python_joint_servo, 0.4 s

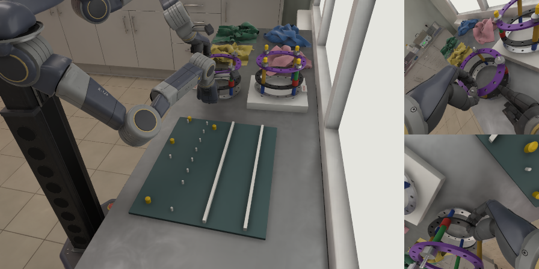R joints -4 53 -63 66 61 -63 153, 495 211 52, 12 94 -31, -4 -31 -95, 0, tips 14 39 123, 23 54 125, 6 53 126, -10 43 56, -22 42 51. L joints 43 101 -102 112 68 -100 133, 444 246 141, 0 0 -100, -44 -90 0, 21, tips 15 -26 124, 25 -61 126, 6 -63 126, -10 -40 66, -22 -39 59. Torso joints 656. Base. Camera 548 -823 641, -9 78 -62, 100 8 -4
right.servo_j([-0.071, 0.931, -1.101, 1.153, 1.062, -1.102, 2.670])
right.gripper.move(0.000)
right.move_thumb(0.014, 0.039, 0.123)
right.move_index(0.023, 0.054, 0.125)
right.move_middle(0.006, 0.053, 0.126)
right.move_ring(-0.010, 0.043, 0.056)
right.move_little(-0.022, 0.042, 0.051)
left.servo_j([0.747, 1.756, -1.789, 1.954, 1.182, -1.738, 2.313])
left.gripper.move(0.021)
left.move_thumb(0.015, -0.026, 0.124)
left.move_index(0.025, -0.061, 0.126)
left.move_middle(0.006, -0.063, 0.126)
left.move_ring(-0.010, -0.040, 0.066)
left.move_little(-0.022, -0.039, 0.059)
torso.move(0.656)
base.move(0.000, 0.000, 0.000)

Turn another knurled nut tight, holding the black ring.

right.servo_j([-0.074, 0.936, -1.100, 1.153, 1.064, -1.109, 2.674])
right.move_thumb(0.016, 0.064, 0.112)
right.move_index(0.022, 0.045, 0.122)
right.move_middle(0.004, 0.028, 0.107)
left.servo_j([0.916, 1.750, -1.768, 2.089, 1.017, -1.535, 1.964])
left.gripper.move(0.005)
left.move_thumb(0.016, -0.036, 0.123)
left.move_index(0.023, -0.059, 0.125)
left.move_middle(0.006, -0.062, 0.125)
left.move_ring(-0.010, -0.040, 0.062)
left.move_little(-0.021, -0.039, 0.056)
torso.move(0.654)
